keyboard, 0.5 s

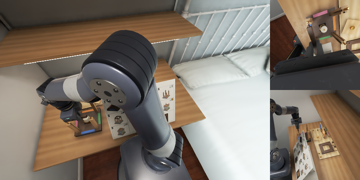R -284 534 233, 0 100 0, -25 0 97, 13. Base. Camera 735, 0 80 60, 100 0 0

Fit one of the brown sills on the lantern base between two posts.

> d1 f21 s3 x13
